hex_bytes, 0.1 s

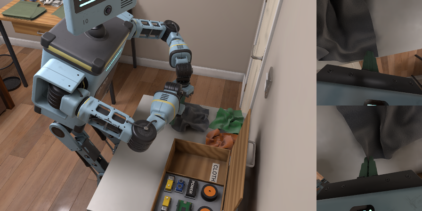R 49 1059 1000, 0 100 1, 89 1 -45, 2. L 110 1075 1166, 0 100 -1, -73 1 69, 0. Base. Camera 1096, -1 69 73, 100 2 0

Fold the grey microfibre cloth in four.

800800800800800800FFF8068047F1800800800FFF800800800
